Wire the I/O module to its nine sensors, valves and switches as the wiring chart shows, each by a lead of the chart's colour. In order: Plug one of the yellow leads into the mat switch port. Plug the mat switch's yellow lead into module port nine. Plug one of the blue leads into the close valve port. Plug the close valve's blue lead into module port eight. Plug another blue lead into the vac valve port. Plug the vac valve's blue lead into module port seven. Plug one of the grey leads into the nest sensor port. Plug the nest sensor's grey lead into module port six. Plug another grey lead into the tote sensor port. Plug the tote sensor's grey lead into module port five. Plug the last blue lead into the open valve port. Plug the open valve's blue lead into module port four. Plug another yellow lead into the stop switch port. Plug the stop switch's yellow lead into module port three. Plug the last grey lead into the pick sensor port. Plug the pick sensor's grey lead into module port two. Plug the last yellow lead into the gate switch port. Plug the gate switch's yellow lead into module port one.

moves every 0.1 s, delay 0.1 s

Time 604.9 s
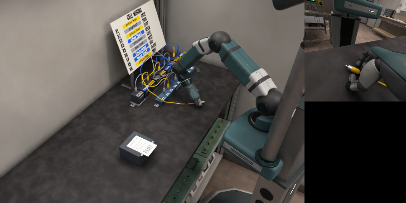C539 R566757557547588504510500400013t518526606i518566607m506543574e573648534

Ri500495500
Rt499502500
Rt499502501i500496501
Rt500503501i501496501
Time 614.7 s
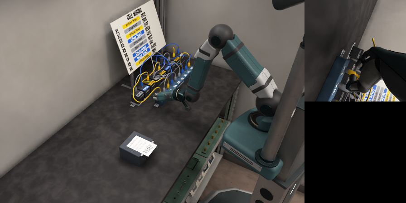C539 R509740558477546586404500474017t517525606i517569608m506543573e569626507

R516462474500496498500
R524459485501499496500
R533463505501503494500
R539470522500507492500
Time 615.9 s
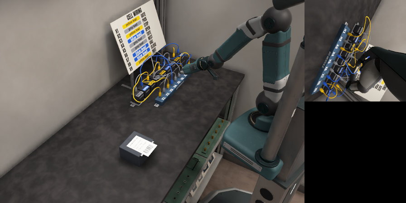C539 R550706574508550586404527493016t517525606i517569608m506543574e609603487

hold
hold
hold
hold
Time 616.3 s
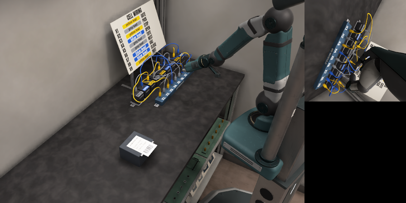C539 R551706575509550586404528494016t517525606i517569608m506543574e609603487

R501500501
hold
hold
hold
R504498507494509508500t500501500i500499500
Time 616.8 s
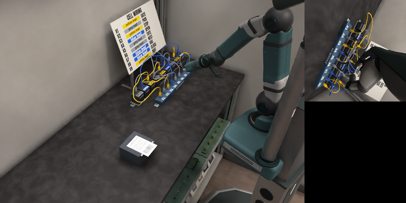C539 R552706575510550586404528494016t517525606i517569608m506543574e609603487

R507496514489518515500t500506499i501494498m500500499
R508495517487521518500t500502499i500498499m500500501
R509496517487521519500t500507498i501493498m500500498
R509496517487521519500t500499500i500499500m500500501
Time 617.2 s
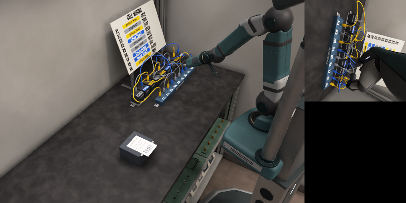C539 R554705579516563576401511512011t517528606i518565607m506543573e609603488

R510496517488521519500t501504499i501495499m500500498
R511495517488521519500t500498501i500500501m500500501
R511496517489521519500t500499501i499502501
R511496517489521520500
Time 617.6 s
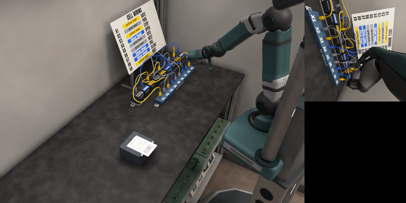C539 R559704587516583554412486546007t518530605i518562607m506543573e610603491

R511496517489522520500
R512497517490521520500
R513497517491521520500
R513497516491521520500
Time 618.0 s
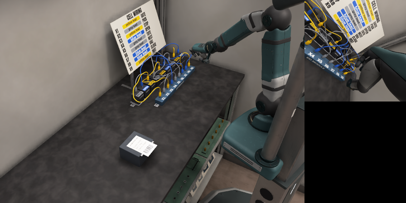C539 R562703592506592538434475571010t517529606i518565607m506543574e610604493

R513497516491521520500
R513498516491521521500
R512498517492521521500
R513498517492521521500
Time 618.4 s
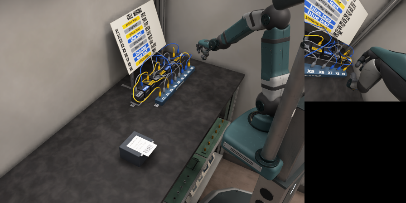C539 R567702599484596525474472592010t517529606i518565607m506543574e610605498

R511499518492521521500
R505502524493520522500
R496506532493519522500
R482512541494515519500
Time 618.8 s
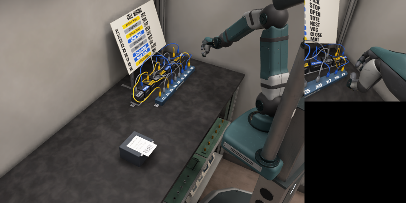C539 R568702608461589522511481598010t517529606i518565607m506543574e609608505

R470516547495510516500
R464519549496508514500
R463519548496506512500
R464521541497504509500
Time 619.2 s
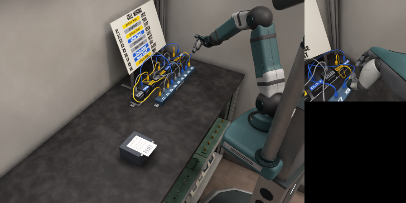C539 R554709628444580522529494596010t517529606i518565607m506543574e601620524

R466523532498502507500
R470524521500500505500
R474524513
R476524509501497501500
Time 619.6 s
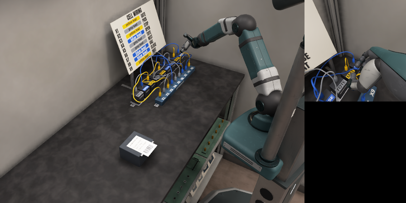C539 R541717640438576520532500595010t517529606i518565607m506543574e595630533

R477524507500497500500
R478525506500497500500
R479523505
R487514503501498500500
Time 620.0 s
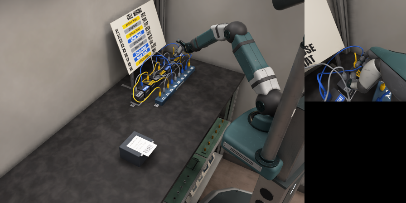C539 R530729643437576518528501596010t517529606i518565607m506543574e588643540

hold
R500499500
hold
hold
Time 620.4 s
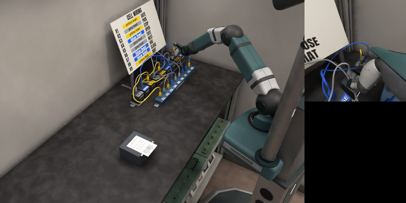C539 R528731644437576517526500596010t517529606i518565607m506543574e587644541

hold
hold
R500499499
hold
hold
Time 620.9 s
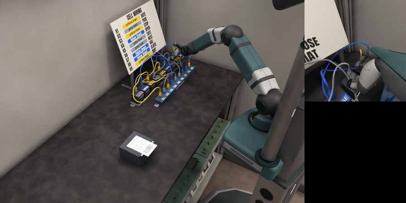C539 R528731644437576517526500596010t517529606i518565607m506543574e587644540

hold
R496505502
R492510503
R490514503500499500500
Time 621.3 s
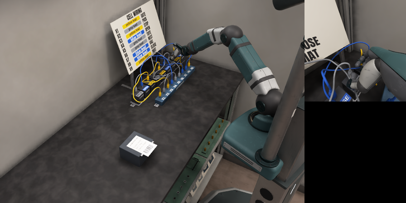C539 R526733644437576517526500597010t517529606i518565607m506543574e586646541

R490512503500499500500
R494507501
hold
hold
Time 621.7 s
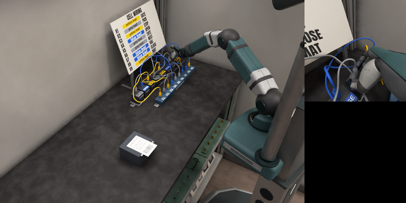C539 R524736645437576516525500597010t517529606i518565607m506543574e585649542

hold
Rt500505500i500496500
hold
Ri500496500
Ri500495500
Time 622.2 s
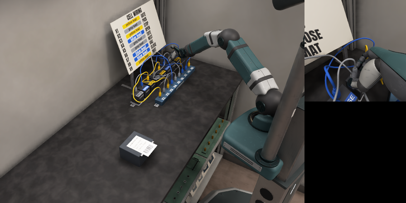C539 R524736645437576516525500597005t517533606i518562607m506543574e585649542

hold
Rt500496500i500495500
Rt501501499i501497499
Rt501509496i502491495m500500498
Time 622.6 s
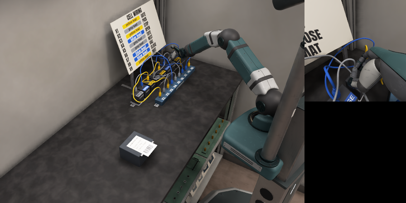C539 R524736645437576516525500597004t517531606i518558608m506543574e585649542

Rt502517492i503486491m500500497
R500500500t502518491i503484490m500500497
Rt502516492i503485491m500500497
Rt501512494i502488493m500500497
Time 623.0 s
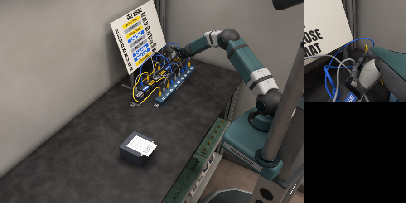C539 R524736645437576516525500597002t518534606i519558608m506543571e585649542

Rt501508496i502491496m500500497
Rm500500497
Rm500500497
Rt500509496m500500497
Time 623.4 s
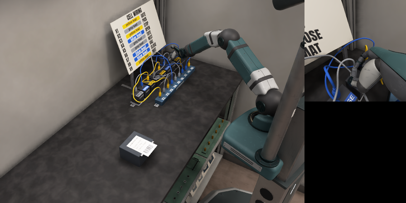C539 R524736645437576516525500597002t518534606i520558608m507543566e585649542

R500503500
R500506500i500491495m500501497
R500508500t500510495
R500510500t501512494i501489493
R500510500t500513493i502487492m500501499
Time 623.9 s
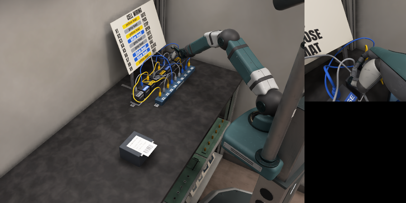C539 R524737645436575517525500597002t519534606i518558608m507544563e585650543

Rt500515492i503486491
R499505500t500517491i501484491
R500501501t500519490i498485491
R500501500i501483490
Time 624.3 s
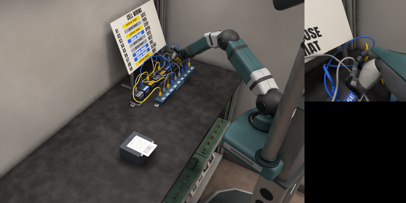C539 R524738645436575517525500597003t519534606i521557607m507545562e585650543

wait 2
Rt502517490i502485490m500500501
Rt501508496i501494495m500499505
Rt500499500i499504499m500498510
Rt500495500i499508500m500500508
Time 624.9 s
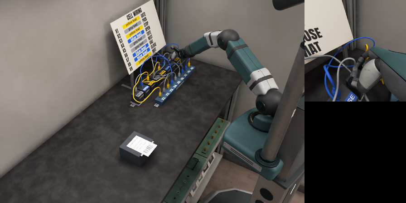C539 R524737645436575517525500597002t518534607i520558608m507545564e585650543

Rt499494500i498509500m500500506
Rt499494501m500500504
Rt500498500i499502500
hold
